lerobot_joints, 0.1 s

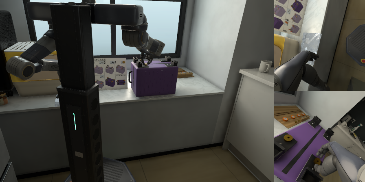R joints 7 72 -74 53 28 -95 94, 648 -131 968, 1 -1 -100, 60 -80 1, 26, tips 13 26 124, 24 67 124, 6 68 125, -10 43 56, -22 42 51. L joints -13 -57 17 129 0 -63 -1, 128 306 812, -44 26 -86, -90 -4 44, 96, tips 15 12 123, 21 -106 124, 4 -106 125, -13 -107 122, -28 -104 102. Torso joints 638. Base. Camera -822 -504 1392, 87 26 -41, 30 -95 3
{"right_j1.pos": 7.4, "right_j2.pos": 71.7, "right_j3.pos": -73.8, "right_j4.pos": 53.4, "right_j5.pos": 28.1, "right_j6.pos": -95.1, "right_j7.pos": 94.1, "right_grip.pos": 27, "right_thumb_x.pos": 13.1, "right_thumb_y.pos": 25.9, "right_thumb_z.pos": 124.0, "right_index_x.pos": 23.5, "right_index_y.pos": 66.8, "right_index_z.pos": 124.5, "right_middle_x.pos": 5.9, "right_middle_y.pos": 67.6, "right_middle_z.pos": 124.8, "right_ring_x.pos": -9.8, "right_ring_y.pos": 43.0, "right_ring_z.pos": 55.6, "right_little_x.pos": -22.0, "right_little_y.pos": 42.0, "right_little_z.pos": 50.9, "left_j1.pos": -13.0, "left_j2.pos": -57.2, "left_j3.pos": 17.1, "left_j4.pos": 128.9, "left_j5.pos": 0.1, "left_j6.pos": -62.8, "left_j7.pos": -1.2, "left_grip.pos": 100, "left_thumb_x.pos": 15.1, "left_thumb_y.pos": 12.1, "left_thumb_z.pos": 123.1, "left_index_x.pos": 21.1, "left_index_y.pos": -105.7, "left_index_z.pos": 124.2, "left_middle_x.pos": 4.0, "left_middle_y.pos": -106.2, "left_middle_z.pos": 125.3, "left_ring_x.pos": -12.5, "left_ring_y.pos": -106.9, "left_ring_z.pos": 121.6, "left_little_x.pos": -28.1, "left_little_y.pos": -104.4, "left_little_z.pos": 102.2, "t1.pos": 637.8, "forward.pos": 0.0, "left.pos": 0.0, "turn_left.pos": 0.0}

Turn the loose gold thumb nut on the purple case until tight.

{"right_j1.pos": 17.3, "right_j2.pos": 69.7, "right_j3.pos": -77.4, "right_j4.pos": 65.7, "right_j5.pos": 29.6, "right_j6.pos": -83.8, "right_j7.pos": 77.7, "right_grip.pos": 27, "right_thumb_x.pos": 12.9, "right_thumb_y.pos": 26.3, "right_thumb_z.pos": 123.9, "right_index_x.pos": 23.5, "right_index_y.pos": 66.5, "right_index_z.pos": 124.5, "right_middle_x.pos": 5.9, "right_middle_y.pos": 67.8, "right_middle_z.pos": 124.8, "right_ring_x.pos": -9.9, "right_ring_y.pos": 43.3, "right_ring_z.pos": 55.5, "right_little_x.pos": -21.5, "right_little_y.pos": 41.6, "right_little_z.pos": 51.4, "left_j1.pos": -13.0, "left_j2.pos": -57.0, "left_j3.pos": 17.0, "left_j4.pos": 128.6, "left_j5.pos": 0.0, "left_j6.pos": -62.6, "left_j7.pos": -1.2, "left_grip.pos": 100, "left_thumb_x.pos": 15.1, "left_thumb_y.pos": 12.1, "left_thumb_z.pos": 123.1, "left_index_x.pos": 21.1, "left_index_y.pos": -105.7, "left_index_z.pos": 124.2, "left_middle_x.pos": 4.0, "left_middle_y.pos": -106.2, "left_middle_z.pos": 125.3, "left_ring_x.pos": -12.5, "left_ring_y.pos": -106.9, "left_ring_z.pos": 121.6, "left_little_x.pos": -28.1, "left_little_y.pos": -104.4, "left_little_z.pos": 102.2, "t1.pos": 639.6, "forward.pos": -0.2, "left.pos": -0.1, "turn_left.pos": 0.0}
